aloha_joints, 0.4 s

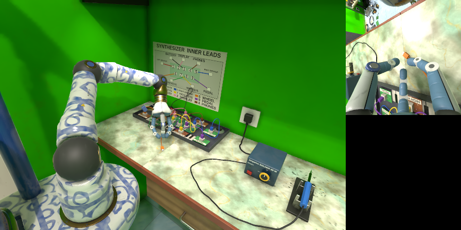R joints -66 64 -68 88 26 89 -61, 437 105 935, -36 -52 -78, 44 64 -63, 20, tips 0 -18 147, 16 9 146, -16 9 146. Torso joints 525. Base. Camera -34 -445 1427, 61 63 -47, 73 -68 3
[-1.151, 1.118, -1.182, 1.536, 0.457, 1.551, -1.062, 0.14, 0.000, -0.018, 0.147, 0.016, 0.009, 0.146, -0.016, 0.009, 0.146, 0.525, 0.000, 0.000, 0.000]

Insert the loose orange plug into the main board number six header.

[-1.158, 1.200, -1.144, 1.560, 0.404, 1.545, -1.058, 0.15, 0.000, -0.018, 0.147, 0.016, 0.009, 0.147, -0.016, 0.009, 0.147, 0.525, 0.000, 0.000, 0.000]
